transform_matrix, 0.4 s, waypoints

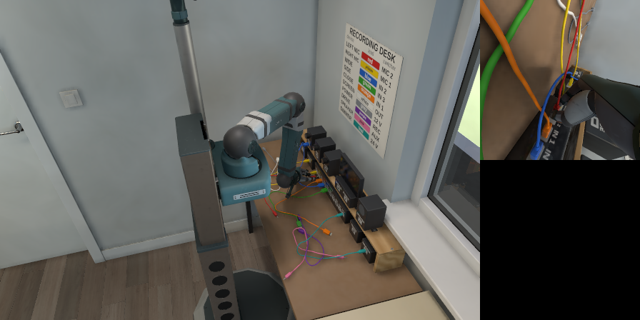R 442 290 43, 88 -1 -47, -2 100 -5, 0, tips 16 37 124, 16 58 125, 6 45 62. Base. Camera -81 -1004 1219, 11 79 -60, 98 -20 -9
matrix: -0.474 -0.018 0.881 0.442 -0.055 0.998 -0.009 0.290 -0.879 -0.052 -0.474 0.043; gripper: 0.000; thumb: 0.016 0.037 0.124; index: 0.016 0.058 0.125; middle: 0.006 0.045 0.062
base: 0.000 0.000 0.000

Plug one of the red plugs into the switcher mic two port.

matrix: -0.473 -0.016 0.881 0.448 -0.055 0.998 -0.011 0.290 -0.879 -0.053 -0.473 0.043; gripper: 0.001; thumb: 0.017 0.051 0.119; index: 0.019 0.041 0.118
